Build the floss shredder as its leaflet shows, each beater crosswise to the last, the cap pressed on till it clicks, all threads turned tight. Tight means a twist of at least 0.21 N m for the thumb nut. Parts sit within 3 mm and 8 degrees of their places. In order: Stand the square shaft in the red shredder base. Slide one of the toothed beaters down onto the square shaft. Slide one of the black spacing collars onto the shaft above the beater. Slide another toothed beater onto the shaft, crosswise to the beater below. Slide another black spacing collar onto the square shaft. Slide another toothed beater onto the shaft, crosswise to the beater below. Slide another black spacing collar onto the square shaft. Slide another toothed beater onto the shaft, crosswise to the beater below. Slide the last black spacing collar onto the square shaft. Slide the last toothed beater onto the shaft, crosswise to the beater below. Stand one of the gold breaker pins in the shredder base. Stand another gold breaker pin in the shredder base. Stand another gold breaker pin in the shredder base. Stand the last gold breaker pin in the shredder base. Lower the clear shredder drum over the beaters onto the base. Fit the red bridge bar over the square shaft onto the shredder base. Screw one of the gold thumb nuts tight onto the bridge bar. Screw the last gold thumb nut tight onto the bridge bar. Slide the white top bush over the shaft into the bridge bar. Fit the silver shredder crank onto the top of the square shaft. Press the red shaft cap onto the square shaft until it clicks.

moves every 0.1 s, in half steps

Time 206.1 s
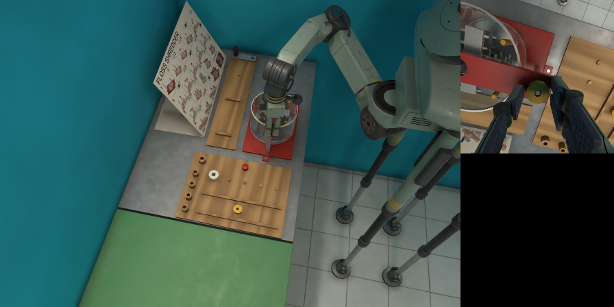C558 R533763442500600500518500402036e583720515

R500500500500406500500
R500500500500430500500
R500500500500464500500
R500500498500486500500
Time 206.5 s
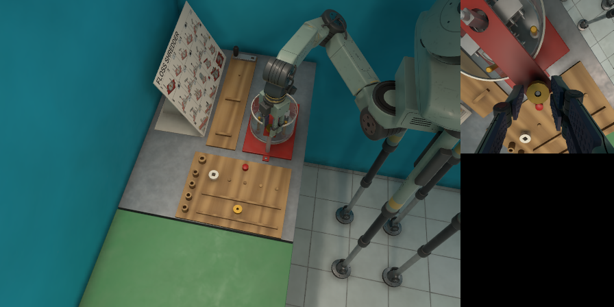C558 R533763442500600499564499423036e581725516

hold
R500500500500500500484
hold
hold
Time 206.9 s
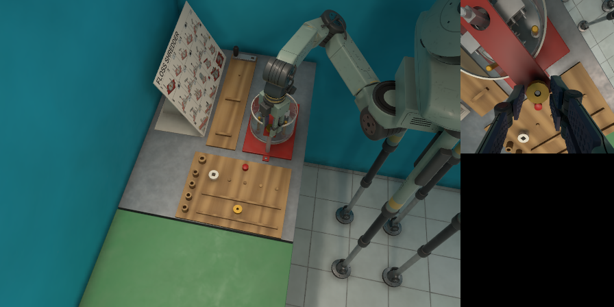C558 R533763442500600499565499424032e581725516

hold
hold
hold
hold
